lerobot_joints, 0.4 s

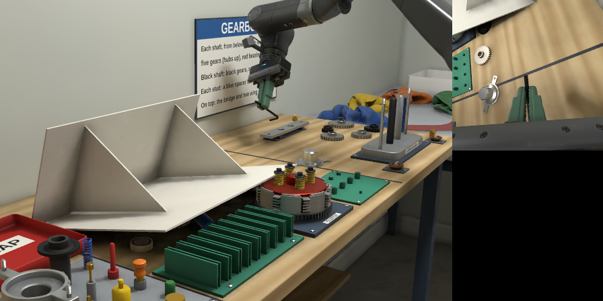R joints 34 67 34 34 100 -87, 628 -306 114, 4 64 -77, 81 -47 -36, 5. Torso joints 499. Base. Camera 374 1208 394, 22 -94 -26, -97 -23 1
{"j1.pos": 34.3, "j2.pos": 66.8, "j3.pos": 33.9, "j4.pos": 33.8, "j5.pos": 100.3, "j6.pos": -87.4, "grip.pos": 4, "t1.pos": 498.9, "forward.pos": 0.0, "left.pos": 0.0, "turn_left.pos": 0.0}

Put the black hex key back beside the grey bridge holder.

{"j1.pos": 34.3, "j2.pos": 73.8, "j3.pos": 18.4, "j4.pos": 12.8, "j5.pos": 96.2, "j6.pos": -99.1, "grip.pos": 0, "t1.pos": 498.9, "forward.pos": -0.1, "left.pos": -0.1, "turn_left.pos": 0.0}
